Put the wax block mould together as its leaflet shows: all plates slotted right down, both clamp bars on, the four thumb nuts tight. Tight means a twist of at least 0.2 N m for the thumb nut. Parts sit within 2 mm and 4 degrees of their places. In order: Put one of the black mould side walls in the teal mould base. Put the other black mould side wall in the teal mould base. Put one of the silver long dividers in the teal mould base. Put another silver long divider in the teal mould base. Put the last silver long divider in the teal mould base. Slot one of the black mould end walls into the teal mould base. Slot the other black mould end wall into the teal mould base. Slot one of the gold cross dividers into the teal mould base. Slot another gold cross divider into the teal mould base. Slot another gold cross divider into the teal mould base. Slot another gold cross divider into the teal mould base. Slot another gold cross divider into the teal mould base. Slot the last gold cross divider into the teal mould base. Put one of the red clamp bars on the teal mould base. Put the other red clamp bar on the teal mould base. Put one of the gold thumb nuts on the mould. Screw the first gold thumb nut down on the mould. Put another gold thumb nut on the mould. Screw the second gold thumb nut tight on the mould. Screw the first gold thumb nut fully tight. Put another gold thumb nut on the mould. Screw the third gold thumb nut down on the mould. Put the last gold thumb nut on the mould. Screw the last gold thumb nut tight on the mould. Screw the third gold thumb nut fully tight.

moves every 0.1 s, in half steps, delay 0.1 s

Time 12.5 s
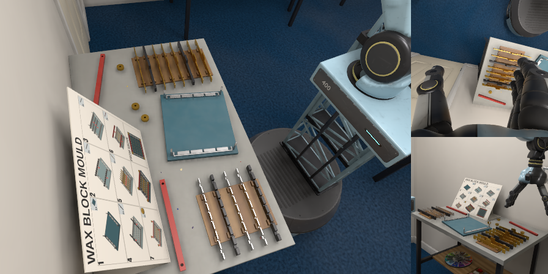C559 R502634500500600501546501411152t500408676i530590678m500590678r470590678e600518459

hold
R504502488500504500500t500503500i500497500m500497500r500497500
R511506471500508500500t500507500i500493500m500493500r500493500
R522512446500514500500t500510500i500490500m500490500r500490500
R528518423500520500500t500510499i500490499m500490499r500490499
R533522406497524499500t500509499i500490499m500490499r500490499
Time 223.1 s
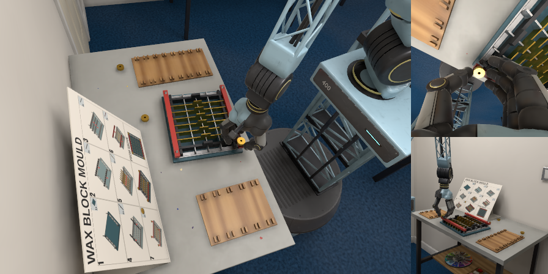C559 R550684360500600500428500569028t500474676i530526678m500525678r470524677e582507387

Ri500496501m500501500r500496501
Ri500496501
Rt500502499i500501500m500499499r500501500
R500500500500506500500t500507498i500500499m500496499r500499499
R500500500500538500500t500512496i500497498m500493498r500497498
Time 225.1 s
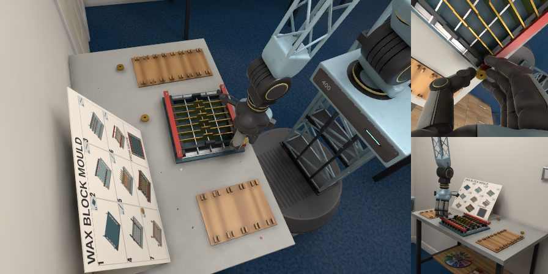C559 R550684361500600500555500584020t500481675i530519677m500525678r470517677e588506374

Rt500500499i500501500r500501500
Ri500502500m500501500r500502500
Rt500497499i500504500m500503500r500504500
Rt500491501i500507501m500507501r500508501
Rt500489501m500507500r500508501
Rt500492502i500505501m500507501r500506501
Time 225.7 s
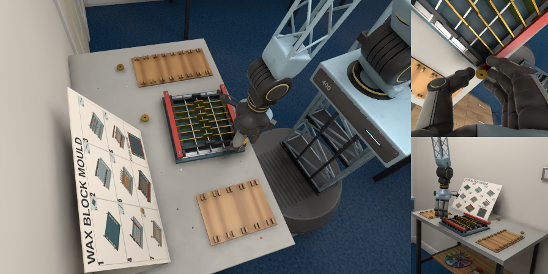C559 R551684360500600500555500584028t500477674i530524677m500528678r470522677e588506373

Rm500503500
R500498500i500504501m500498500
R494482502m500496499r500501500
R487468505500496500500m500495500r500501500
R468466511500478500500e514488533
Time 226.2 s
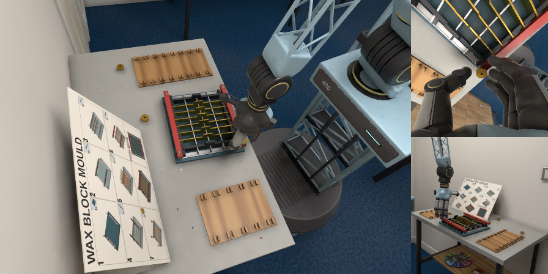C559 R550682361500600500554500584037t500470676i530528678m500530678r470527678e589505374

R448476516500458500500i500499500
R427488523500444500500
R418496526500440500500
R412500528500438500500
R410500529500436500500
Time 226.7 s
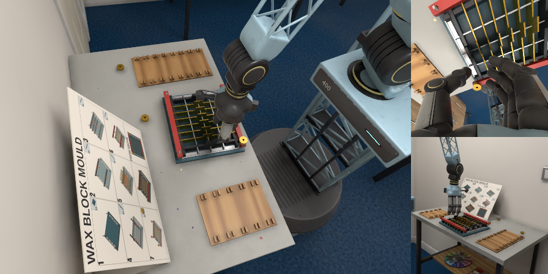C559 R533677366500600500513500599034t500470676i530527678m500528678r470527678e586506383

R410500529500436500500
R412500526498436501500e451530555
R412502528498436501500e452532559
R410500529498438501500e453534554
R410500527500438500500e454536552
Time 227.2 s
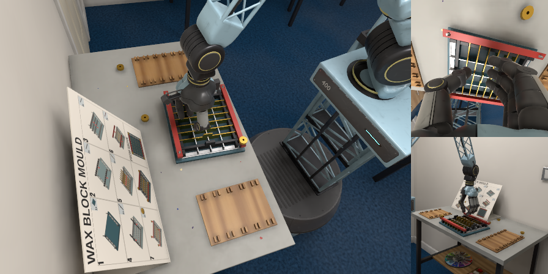C559 R509677374501600500455500589034t500470676i530527678m500528678r470527678e573513397

R412500528501436502500
R412502528499436503500
R412500528498438501500
R410500529498438501500i500501500
R414502527499440503500
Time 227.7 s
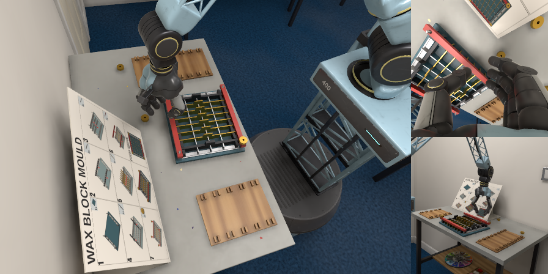C559 R485677382501600500413501549034t500470676i530527678m500528678r470527678e561524411

R431508522501450502500e465546540
R452518514501462502500
R473536507501478502500
R489546504
R497542499
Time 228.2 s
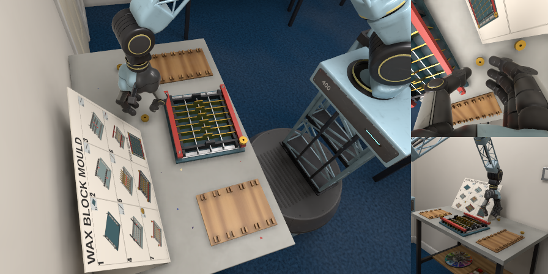C559 R471683386501600500401501515034t500470676i530528678m500528678r470527678e552536420

R500530500
R502520499
R500512500
R500506500
R500502500
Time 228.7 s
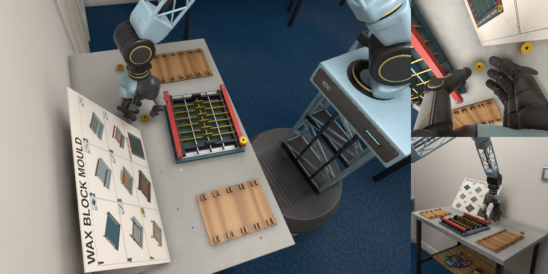C559 R471689386500600500401500515034t500470676i530528678m500528678r470527678e548540419

R500502500
hold
hold
hold
R502514499
R502528499
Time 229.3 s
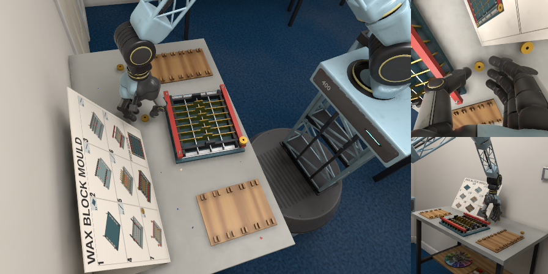C559 R471690386500600500401500515034t500470676i530528678m500528678r470527678e548540419

R501534497
R499528498
R500516500
hold
hold
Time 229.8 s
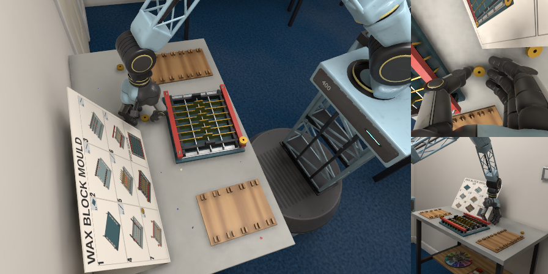C559 R471696386500600500401500515034t500470676i530527678m500527678r470527678e545544418

Rt500503500i500497500m500497500r500497500
Rt500505500i500495500m500495500r500496500
Rr500496500
Rt500505500i500495500m500495500r500496500
Rt500505500i500495500m500495500r500496500
Rt500505500m500496500r500496500
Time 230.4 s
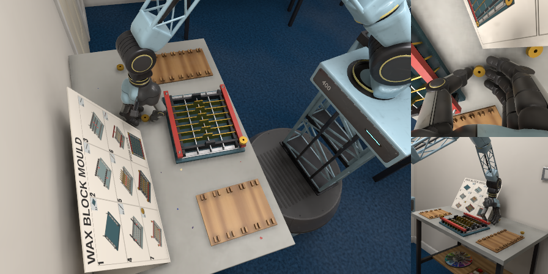C559 R471696386500600500401500515026t500474676i530522678m500522678r470522678e545544418

Rt500503499i500499500m500499500r500499500
Rt500508497i500498499m500497498r500498499
R500506500t500513495i500496498m500494497r500496498
hold
Ri500497499m500492498r500497499
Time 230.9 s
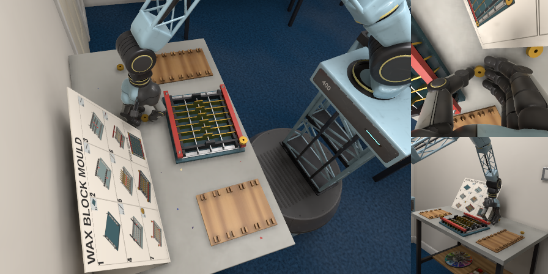C559 R471696386500600500401500515021t500478675i530517677m500522677r470518677e545544418

R500500500t500510496i500497499m500490498r500497499
R500484500t500510497
R500462500r500498500e517482511
R500434500i500499500m500487496
R505420502500496500500
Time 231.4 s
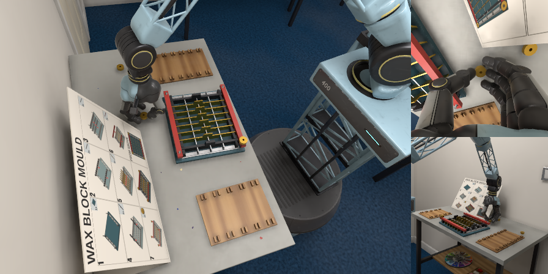C559 R471691386500600500401500515020t500480674i530514675m500524679r470514676e547542419

R520430510499474498500t500506498
R539452516499448498500t500505499i500500501m500489497
R554476528499424498500t500504499i500501501r500501501
R564490531500410500500t500503499m500490497r500502501e540484567
R571498533499404498500m500491498
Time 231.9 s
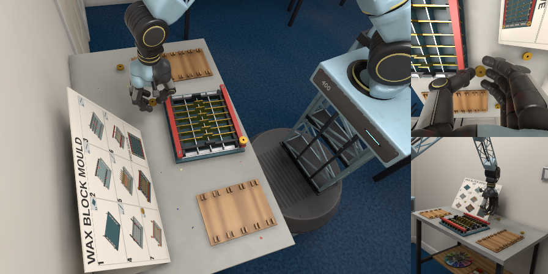C559 R481677390500600501404500472021t500479675i530514676m500523679r470515676e558531425

R571500535499404498500t500503500i500502501
R571500533499404498500t500503500
R570500531499404498500t500503500m500492498r500501501e542498568
R569500534499404498500t500503499i500501500m500493498r500502501e544502572
R569500535499406498500t500502499i500502500m500494498e545502569
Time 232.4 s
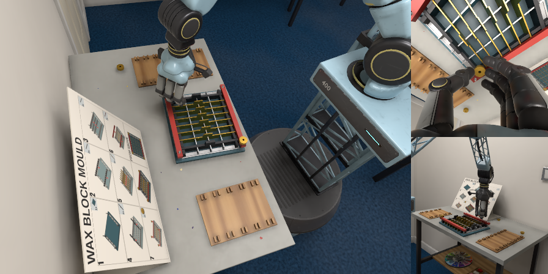C559 R499677399499600500463500407021t500477676i530516677m500522679r470516677e569529443

R570500531499406498500m500495498r500502500e547502564
R568500532499406498500t500501499e549504562
R566500532499408498500t500502499m500495498e549506562
R566500532500410500500t500504499m500494498r500499500e551508561
R567502530500410500500t500507498i500498500m500493498r500498500e552512558
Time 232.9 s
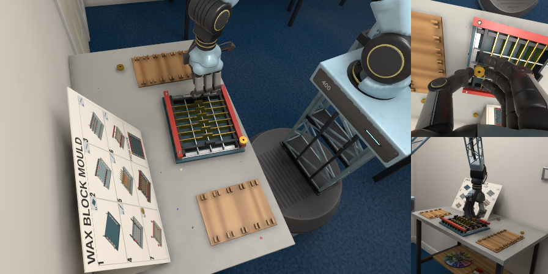C559 R518677407500600500547500412022t500476676i530517677m500521678r470518677e582529460

R565500530499410498500r500498499e553514556
R563500529499414498500t500507498e554514553
R555502525500420500500t500506498m500493498r500499500e549516549
R545506520500430500500t500504499r500500501
R530510515499454498500i500501500m500494498
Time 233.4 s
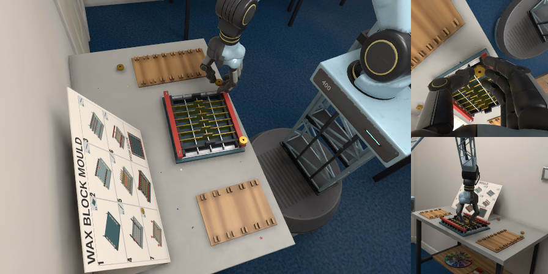C559 R534677415499600500596501472021t500478676i530516677m500522679r470516677e597532474

R518512509499478498500t500503499r500501500
R510512503t500502499
R504510501i500501500
R502506499r500501500
R500504500t500504499m500494498
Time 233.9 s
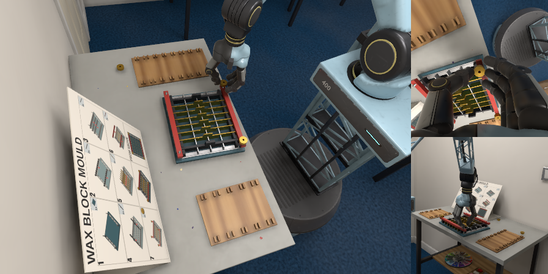C559 R538680417500600500599500488022t500476676i530517677m500521678r470517677e599535478

Rt500505499i500499500m500493498r500499500
Rt500506498
hold
Rt500505499m500494499
R500500500t500504499r500501500
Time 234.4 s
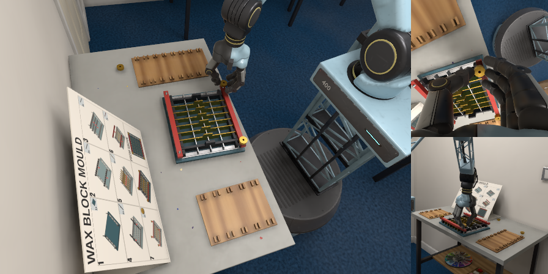C559 R538681417500600500599500487021t500477676i530516677m500522678r470516677e599535478

R501504502t500503499i500501500m500494498
R504506505500498500500t500502499
R503510503
R503512501
R500508500t500504499m500494498
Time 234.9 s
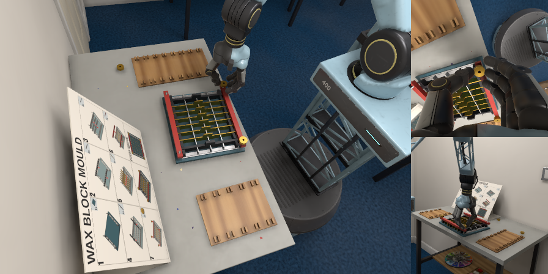C559 R538682417500600500599500488022t500476676i530517677m500521678r470517677e599536479

Rt500505499
Ri500499500m500493498r500499500
hold
R500500500500504500500m500494499
R500500500500532500500e496490489
R500500500502566499500t500504499i500501500m500495498r500501500e493478475
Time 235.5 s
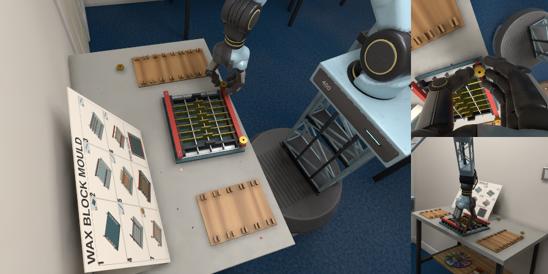C559 R538683417500600500599500487021t500477676i530516677m500521678r470517677e598536479

R501500497502584499500t500503499m500495498
R501500497500588500500t500502499e493468460
R502500499500590500500t500503499m500496499
R500500500500590500500t500505499m500495499e492470458
R499500498500590500500t500506498i500499500r500499500
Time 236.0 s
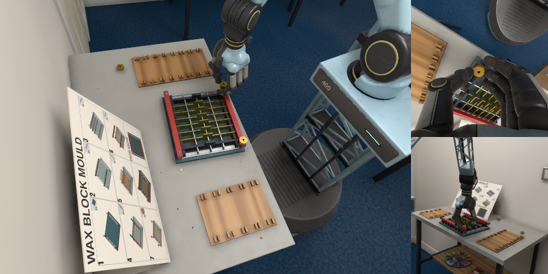C559 R538683417500600500565500424022t500475676i530517677m500520678r470517677e596528470

R502500499500590500500t500507498e491472456
R502500499500592500500
R501500497500594500500t500506498e490472453
R501500497500596500500
R501500497499596498500i500501500r500501500
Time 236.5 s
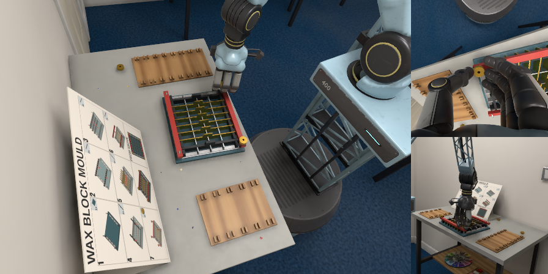C559 R538683417500600500485500401021t500476676i530516677m500520678r470517677e594520457

R501500497499596498500t500505498e489478451
R501500497500598500500
R501498496500600500500t500506498e489478449
R501500496502602499500t500507498i500499500m500495498r500499500
R499500498502604499500e489484449
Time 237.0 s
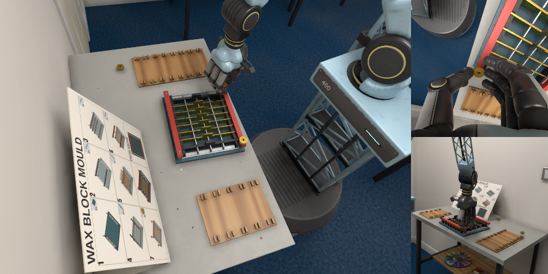C559 R538683417500600500413500451021t500476676i530517677m500520678r470517677e591514443

R499500498500606500500m500494498
R499500498500606500500
R499500498500606500500
R499498498500608500500t500505499m500495499
R499498498500608500500e489490455
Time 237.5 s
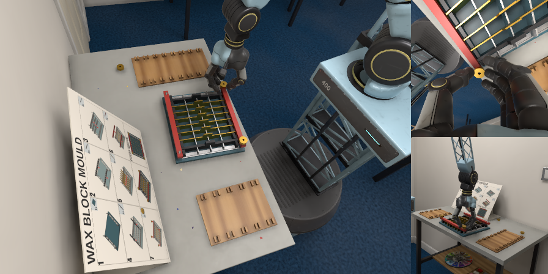C559 R538683417500600500411500546021t500477676i530516677m500521678r470516677e588510430

R499500498502608499500t500504499r500501500
R499500498502606499500t500503499i500501500
R501500497500606500500t500502499m500495498e492496458
R502500499500608500500r500501500
R502500499500608500500i500501500
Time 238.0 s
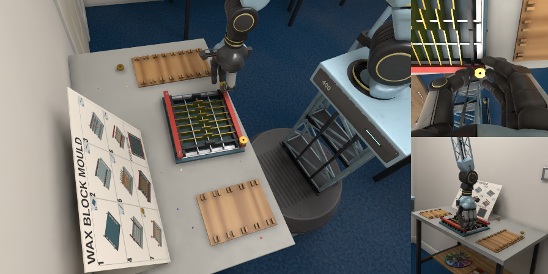C559 R538683417500600500491500600022t500478676i530516677m500522679r470517677e585508418

R501500497502604499500m500494498e491498461
R502500499502570499500t500503499i500499500m500492498r500499500
R502500499500528500500t500504499m500491497
hold
Rm500493498
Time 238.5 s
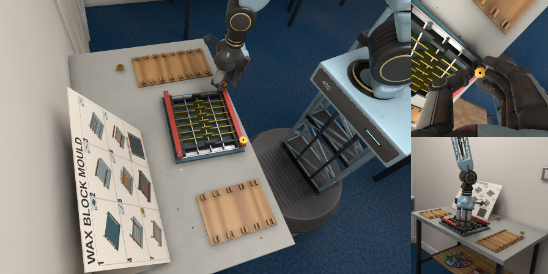C559 R538683417500600500560500580021t500478676i530516677m500522679r470517677e584507410

Rt500503499m500494498
Rt500501500m500497499
R502502499499500498500t500499500m500499500
Ri500501500m500501500r500501500
R502500499500496500500t500499500i500502500r500502500
R502500499500462500500t500499500m500501500
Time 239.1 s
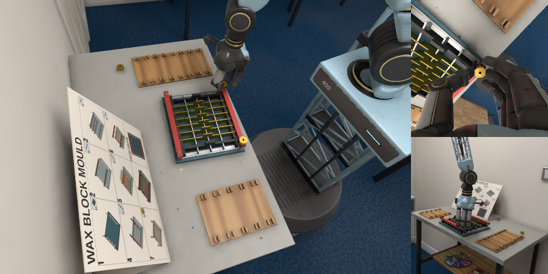C559 R538683417500600500560500580024t500477676i530516677m500524679r470517677e583507410

R500500500500420500500t500497500i500503500m500502500r500503500
R498502501500398500500t500494500i500508500m500505499r500508500
R500500500500394500500t500494500i500509501r500508501
R499500498500394500500t500496500m500502500e512506547
R500500500498394501500
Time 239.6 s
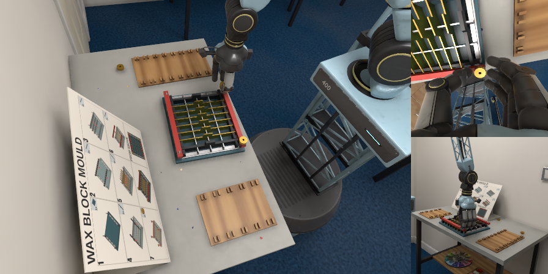C559 R538683417500600501486499599034t500471676i530525678m500528678r470525678e585508416

R501500502498394501500i500502500m500499500r500502500
R500500500500394500500
R499500498500394500500
R499500498499394498500e508512554
R500500500497394499500
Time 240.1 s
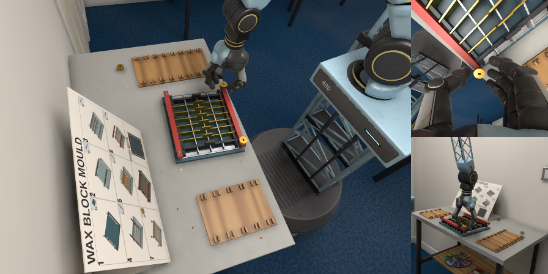C559 R538683417500600501409500541034t500470676i530528678m500528678r470528678e587510428

R500500500498394501500
R500500500500396500500
R502500499500398500500e511520556
R500500500498398501500
R501502502498398501500
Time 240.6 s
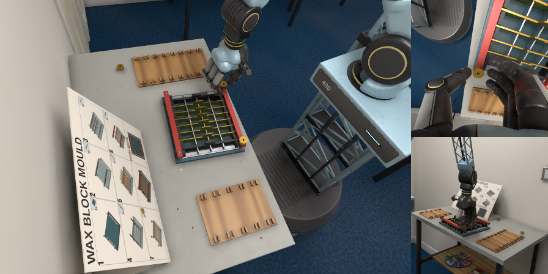C559 R538683417500600500415500447034t500470676i530528678m500528678r470528678e590514442

R499500498500400500500
R499500498500402500500e508528554
R500500500500404500500
R501502502500406500500e510532554
R501500497500408500500
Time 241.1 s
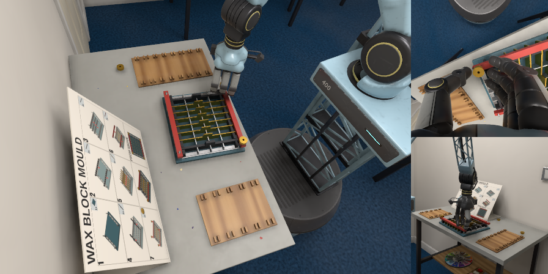C559 R538683417500600500491500400034t500470676i530528678m500528678r470528678e593520457

R502500499500408500500
R500500500500408500500e509532550
R500500500500410500500
R501500502500410500500
R501500497500410500500e509536544
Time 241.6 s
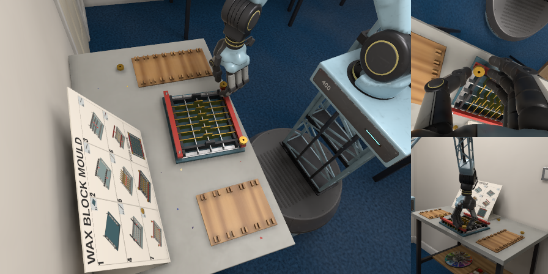C559 R538683417500600500570500428034t500470676i530528678m500528678r470528678e596529470

R499500498500412500500
R501500502500418500500
R500500500500448500500
hold
hold
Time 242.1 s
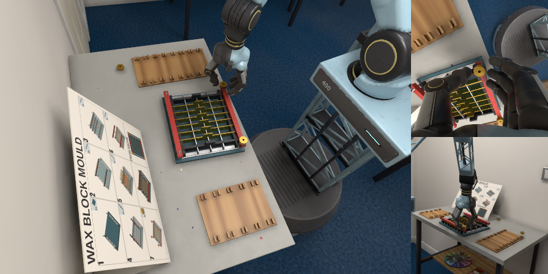C559 R538683417500600500599500485034t500470676i530528678m500528678r470528678e598536479

hold
R503502501t500504500i500497500m500496500r500496500
Rt500505500i500495500m500494500r500495500
R500502500t500505500i500495500r500495500
Rt500505500i500495500m500495500r500495500
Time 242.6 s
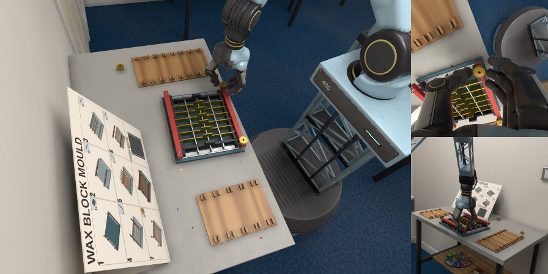C559 R538683417500600500599500485027t500474676i530524678m500524678r470524678e598536479

Rt500503499i500499499m500499499r500499499
Rt500507497i500498499m500496498r500498499
Rt500511496i500497499m500494498r500496499
R502500499500506500500t500511496i500496499m500493498r500496499
R502500499500536500500t500511496m500492498r500496499e499492492
R502500499500570500500t500511496i500497499
